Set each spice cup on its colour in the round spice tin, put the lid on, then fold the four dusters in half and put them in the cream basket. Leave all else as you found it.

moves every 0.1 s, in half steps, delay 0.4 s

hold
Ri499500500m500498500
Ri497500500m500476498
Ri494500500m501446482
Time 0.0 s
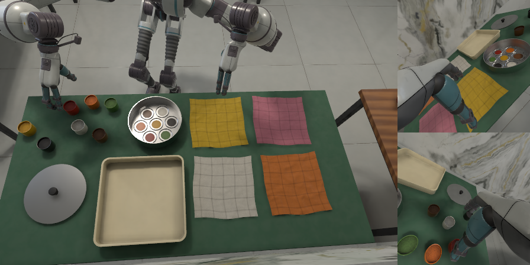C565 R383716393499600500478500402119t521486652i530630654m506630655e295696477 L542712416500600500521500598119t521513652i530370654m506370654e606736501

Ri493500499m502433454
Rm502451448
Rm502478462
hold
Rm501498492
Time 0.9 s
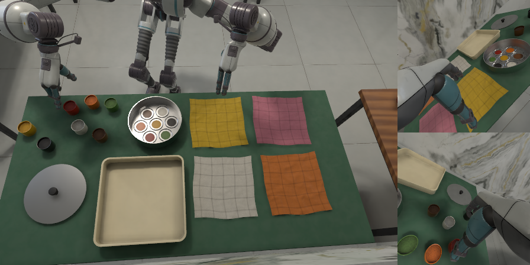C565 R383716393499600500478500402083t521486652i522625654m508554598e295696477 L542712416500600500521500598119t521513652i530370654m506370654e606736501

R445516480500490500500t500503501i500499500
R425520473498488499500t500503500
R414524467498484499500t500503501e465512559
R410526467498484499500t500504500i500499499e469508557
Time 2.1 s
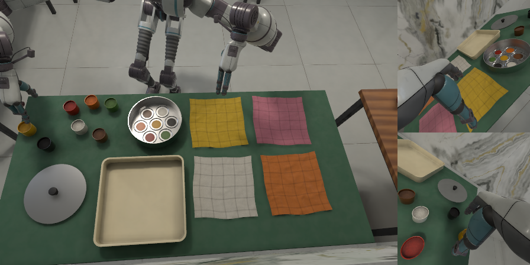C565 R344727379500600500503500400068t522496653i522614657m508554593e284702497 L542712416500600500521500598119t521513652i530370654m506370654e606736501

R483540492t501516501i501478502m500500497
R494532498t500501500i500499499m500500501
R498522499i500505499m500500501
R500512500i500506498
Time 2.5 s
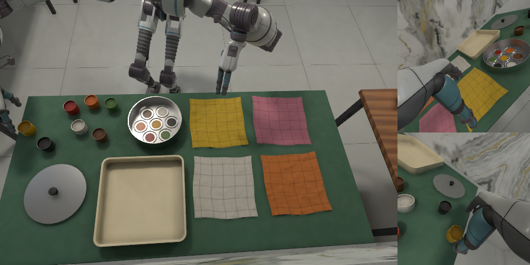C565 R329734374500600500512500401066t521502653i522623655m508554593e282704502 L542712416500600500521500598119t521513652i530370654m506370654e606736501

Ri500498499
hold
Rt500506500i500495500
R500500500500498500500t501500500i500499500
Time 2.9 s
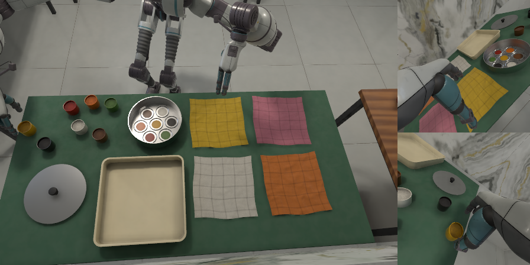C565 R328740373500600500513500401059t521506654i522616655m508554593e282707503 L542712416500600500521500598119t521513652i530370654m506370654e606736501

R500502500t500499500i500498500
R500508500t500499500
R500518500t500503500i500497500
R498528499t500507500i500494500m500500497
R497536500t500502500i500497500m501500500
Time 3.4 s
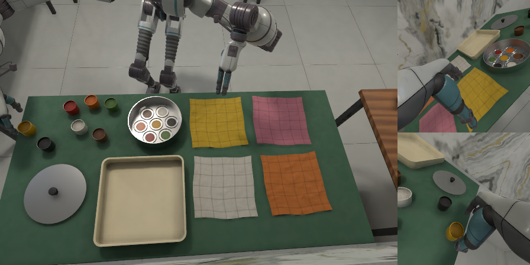C565 R328740373500600500513500401055t521507653i522611655m508554593e282707503 L542712416500600500521500598119t521513652i530370654m506370654e606736501

R497542500t500503500i500495500m500499500
R498542499t499500500i500499500m500500502e499506504
R500538500t500499500
R499528502t500501500i500499500
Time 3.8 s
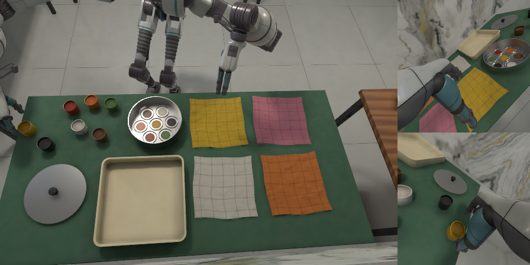C565 R328743373500600500514500401053t522508653i522608654m508555592e282708503 L542712416500600500521500598119t521513652i530370654m506370654e606736501

R499520502t500501500i499500500
R498510499t500501500
Ri500501500
hold
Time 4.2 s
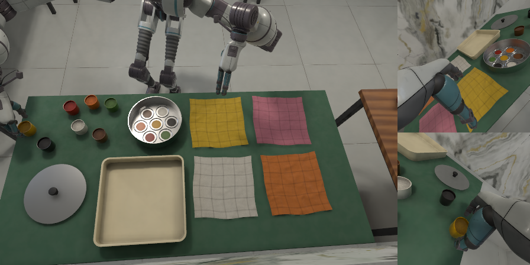C565 R327752373500600500514500401049t521510653i522605654m509554593e282710504 L542712416500600500521500598119t521513652i530370654m506370654e606736501

hold
Rt500502500i500497500
Rt500504500i500495500
Rt500504500i500495500
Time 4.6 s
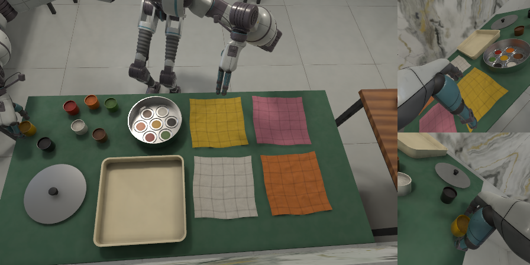C565 R327755373500600500514500401049t521511653i521605655m509554593e282711505 L542712416500600500521500598119t521513652i530370654m506370654e606736501

Rt500504500i500495500
Rt500504500i500495500
Rt500504500i500495500
Rt500504500i500495500
Rt500504500i499500500
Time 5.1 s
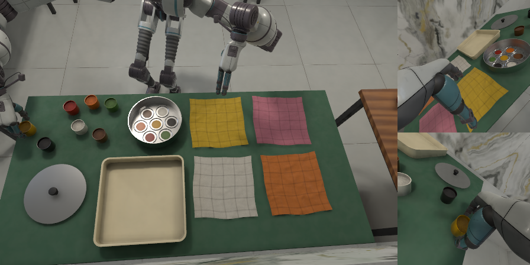C565 R327755373500600500514500401043t521514653i522601655m509554593e282711505 L542712416500600500521500598119t521513652i530370654m506370654e606736501

Rt500504500i500501500
Rt500504500
Rt500504500
Rt500500499i500499500
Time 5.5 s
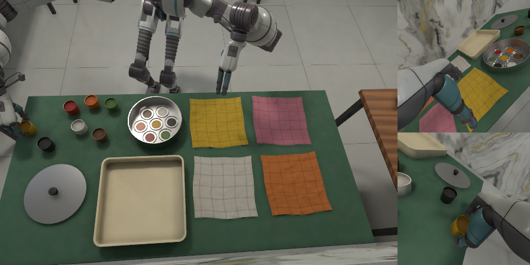C565 R327755373500600500514500401036t522518653i521595655m509554593e282711505 L542712416500600500521500598119t521513652i530370654m506370654e606736501

Rt500503499i500495499m500500498
Rt501508499i501489499m500499496
Rt501513498i502486498
Rm500500496
Rt501514498i502487498m500500496
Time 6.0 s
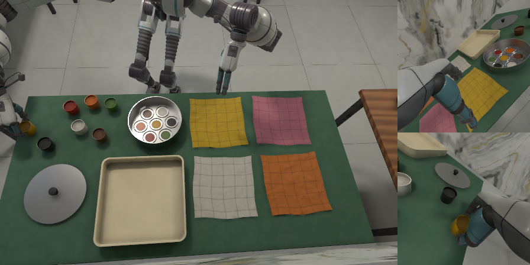C565 R327755373500600500514500401033t521522653i521597655m509554593e282711505 L542712416500600500521500598119t521513652i530370654m506370654e606736501

Rm500500496
Rm500500496
Rm500500496
hold
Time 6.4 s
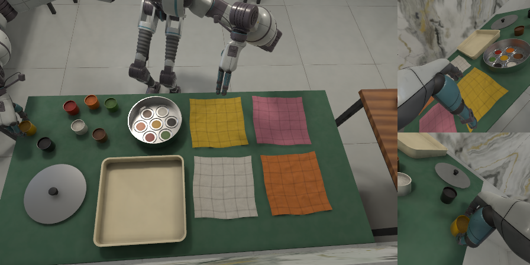C565 R327755373500600500514500401030t521523653i522594654m509554588e282711505 L542712416500600500521500598119t521513652i530370654m506370654e606736501

R500498500m500500496
R500494500
R500486500
R500474500m500502498
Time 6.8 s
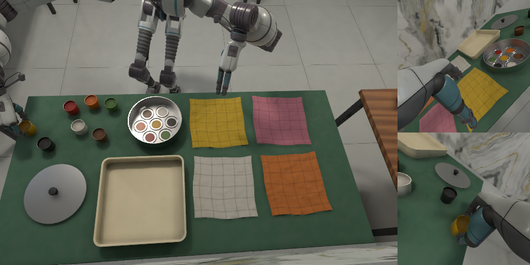C565 R327755373500600500514500401030t521524653i522594654m509554583e282711505 L542712416500600500521500598119t521513652i530370654m506370654e606736501

R502462501
R500450503
R502444501
R504442501
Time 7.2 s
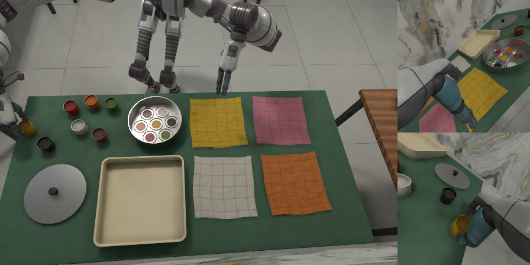C565 R327753373500600500514500401030t521524653i522594654m509554580e282711505 L542712416500600500521500598119t521513652i530370654m506370654e606736501

R512444501
R528454503e502480487
R548466504e505484484
R568480507e509492474
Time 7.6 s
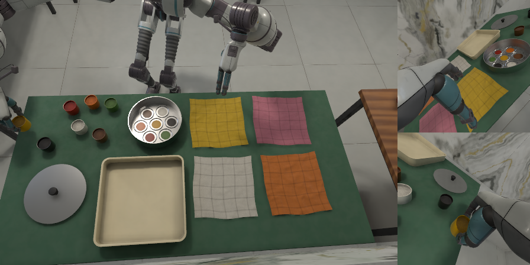C565 R327742373500600500514500401031t521524653i522594654m509556579e282708504 L542712416500600500521500598119t521513652i530370654m506370654e606736501

R582488507e512500471
R592496507e515504467
R600498508501500498500e519504462
R601500509e523506457
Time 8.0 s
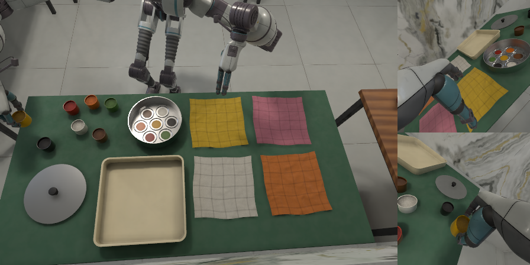C565 R335733374500600500514500401031t521524653i522594654m509556579e283705501 L542712416500600500521500598119t521513652i530370654m506370654e606736501

R600500508e525504454
R600500508e528502451
R600500508e533504447
R600498511e533502447
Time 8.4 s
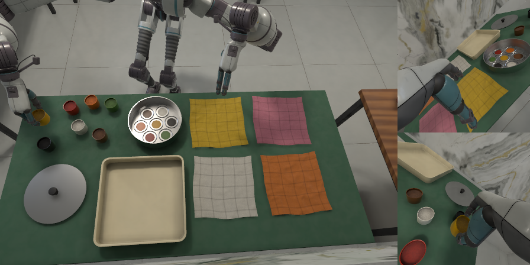C565 R355732375500600500513500401031t521524653i522594654m509556579e286705494 L542712416500600500521500598119t521513652i530370654m506370654e606736501

R600500511
R600500508
R600498508
R601500509e550498440
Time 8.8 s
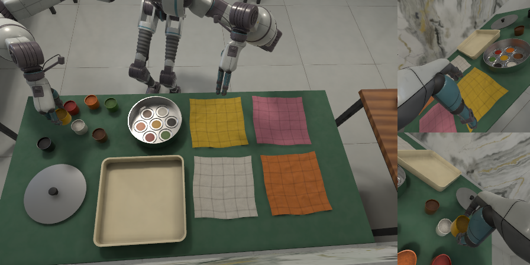C565 R374732377500600500513500401031t521524653i522594654m509556579e292706483 L542712416500600500521500598119t521513652i530370654m506370654e606736501

R601500509e552494442
R600498508
R600500508
R600500508
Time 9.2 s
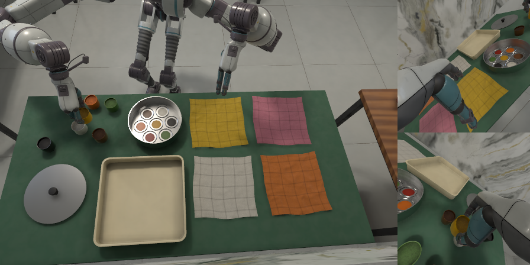C565 R398732379501600500513500401031t521524653i522594654m509556579e301707470 L542712416500600500521500598119t521513652i530370654m506370654e606736500

R598500510e571494443
R598500510e571488446
R600498511500500500500
R601500509t502514498
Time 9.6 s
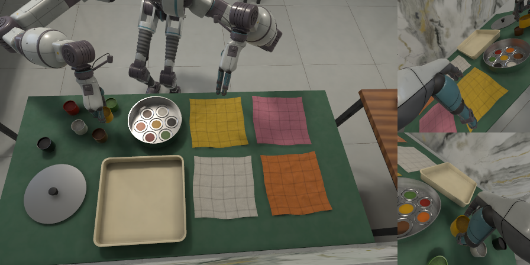C565 R420732381501600500513500401031t521524653i522594654m509556579e313707457 L542712416501600500521500598119t521513652i530370654m506370654e606736500

R600500508
R597502508e579496459
R591502509e578492464
R575508507e566498472
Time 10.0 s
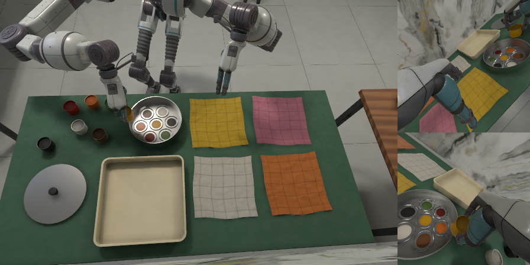C565 R442732383501600500513500401031t521524653i522594654m509556579e329705446 L542712416501600500521500598119t521513652i530370654m506370654e606736500

R558518506500500500500e550504480
R536526502
R522530501
R507530500
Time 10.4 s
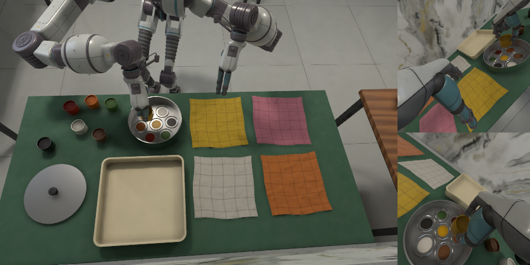C565 R462732384501600500513500401031t522524653i522594654m509556579e346705436 L542712416501600500521500598119t521513652i530370654m506370654e606735501

R502526501
R499518502
R500510500
hold
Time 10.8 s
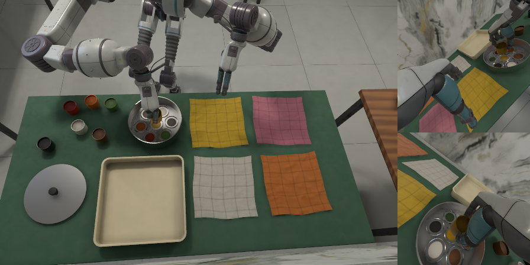C565 R469738385500600500513500401031t522524653i522594654m509556579e354707433 L542712416500600500521500598119t521513652i530370654m506370654e606736500

hold
R500500500
R500504500
R499508502
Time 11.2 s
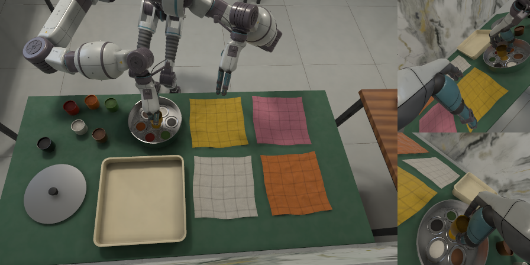C565 R469742385501600500513500401031t522524653i522594654m509556579e354710434 L542712416500600500521500598119t521513652i530370654m506370654e606736500

R497516500
R496524499
R496530499
R496532499
R496530499e494510505
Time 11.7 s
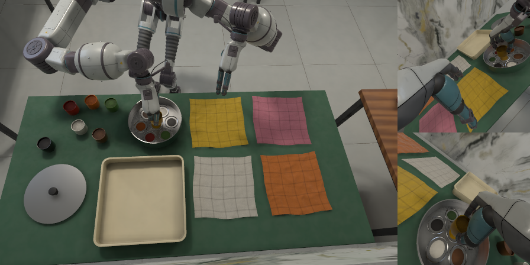C565 R469743385501600500513500401031t522524653i522594654m509556579e354710434 L542712416500600500521500598119t521513652i530370654m506370654e606736500

R497526500
R497518500500500503500
R498514499
R501504498500500500500
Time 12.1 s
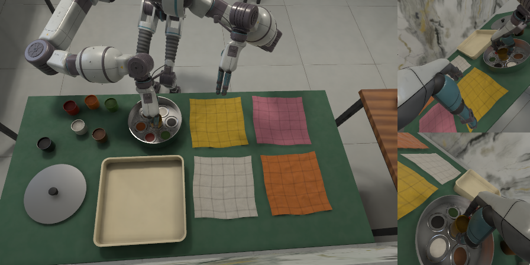C565 R468750385501600500513500401031t522524653i522594654m509556579e353714435 L542712416500600500521500598119t521513652i530370654m506370654e606736500

R500504500
hold
hold
R499508502
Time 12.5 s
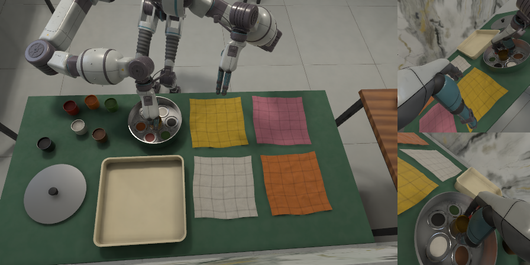C565 R468753385499600500513500401031t522524653i522594654m509556579e352715436 L542712416500600500521500598119t521513652i530370654m506370654e606736501

R499512502t501511498i501490499
R499512502t500503500i500497500
Rt500499500i500501500
hold
Rt500499500
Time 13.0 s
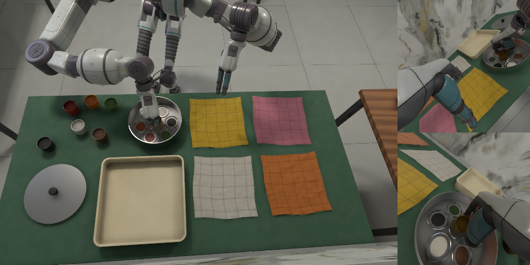C565 R468753385500600500513500401031t522524653i522594654m509556579e352716436 L542712416500600500521500598119t521513652i530370654m506370654e606736501

Rt500499500i500501500
Rt500497500i500503500
Rt500491500i500507500m500499504
Rt500492500i500507500m500498508
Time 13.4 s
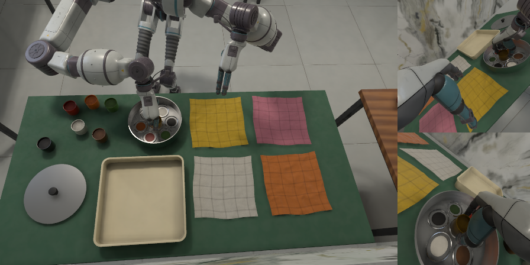C565 R468755385500600500513500401034t522522653i522596654m509556579e352717436 L542712416500600500521500598119t521513652i530370654m506370654e606736501

Rt500495500i500504500m500498509
Rm500499509
Ri500499500m500500506
Rm500501504
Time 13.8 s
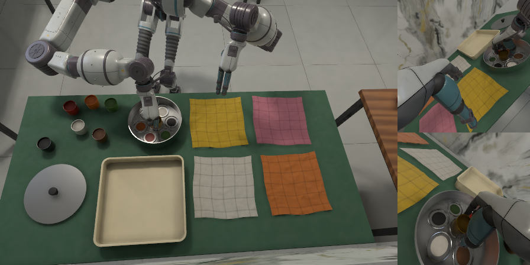C565 R468755385500600500513500401041t522517653i522600654m509555581e352717436 L542712416500600500521500598119t521513652i530370654m506370654e606736501

Rm500501502
hold
Rm500500501
hold
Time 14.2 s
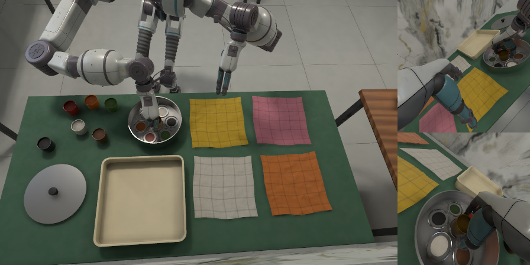C565 R468755385500600500513500401044t522514653i522603654m509554591e352717436 L542712416500600500521500598119t521513652i530370654m506370654e606736501

hold
R500494500
R500486500
R500474500
R500464500
R502452501e503470492
R500446500e503464492
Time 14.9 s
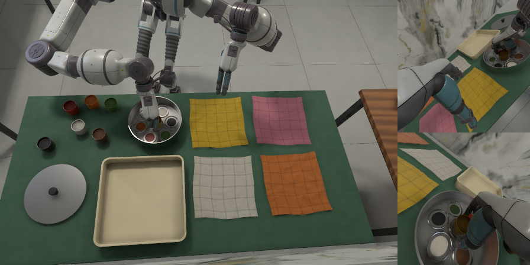C565 R468754385500600500513500401044t522514653i522602654m509554593e352716436 L542712416500600500521500598119t521513652i530370654m506370654e606736501

R492446497500502500500e499466494
R484454495500508500500t500499500i500501500
R469464491500516500500
R455476486500522500500
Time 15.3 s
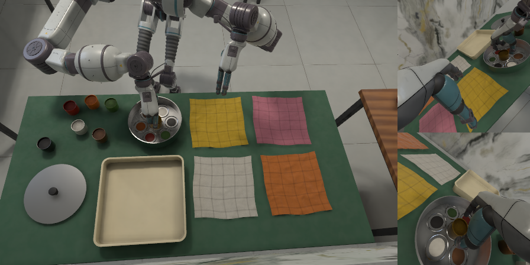C565 R468745385500600500513500401044t522514653i522602654m509554593e352712435 L542712416500600500521500598119t521513652i530370654m506370654e606736501

R442490481502528501500t500499500i500501500
R431496478502532501500
R427500477500534500500t500498500i500502500e470494513
R427500477500536500500t500499500i500501500e470492513
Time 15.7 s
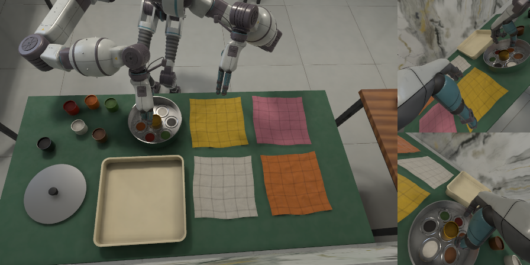C565 R463736383500600500505500400045t522513653i522603654m509554593e351707434 L542712416500600500521500598119t521513652i530370654m506370654e606736500

R427500477499536502500t500498500i500502500e472482511
R428500475500534503500t500499500i500501500e467458510
R428500475500534503500t500498500i500502500e467434510
R427498477500536500500t500499500i500501500e468432513
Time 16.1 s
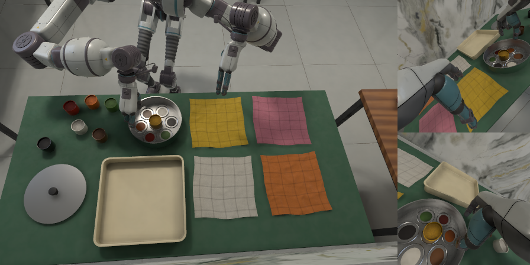C565 R448735379501600500481500402047t522512653i522604654m509554593e345706437 L542712416500600500521500598119t521513652i530370654m506370654e606736501

R427498477500536500500t500497500i500502500e472444514
R428500475502534501500t500499500i500500501e478442513
R430502477502534501500t500497500i500502500e480438513
R436502479500532500500t500499500i500501500e483450512
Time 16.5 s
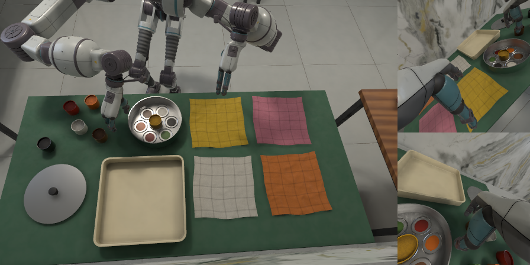C565 R432735374500600500456500410049t522511653i522606654m509554593e338698439 L542712416500600500521500598119t521513652i530370654m506370654e606736501

R445510483499526502500t500498500i500502500e487466510
R457518487499520502500e496474505
R474526491500514500500e499490502
R489528494e500502500
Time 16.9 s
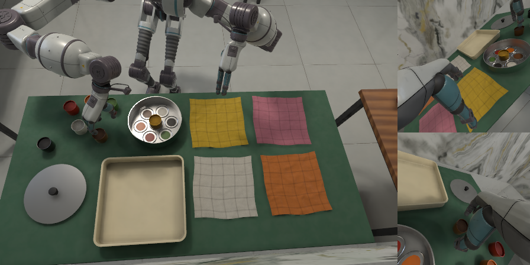C565 R416736369500600500434501425052t522508653i522607655m509554593e333685442 L542712416500600500521500598119t521513652i530370654m506370654e606736501

R497522498e501510498
R499514502
R499508502
R500502500
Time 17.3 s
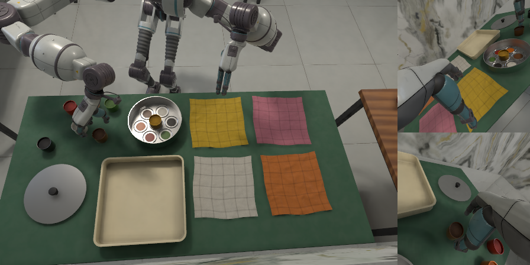C565 R408740366501600500425500434054t522507653i522609655m509554593e331680444 L542712416500600500521500598119t521513652i530370654m506370654e606736500

hold
hold
R500504500
R500510500500502500500t500501500i500499500
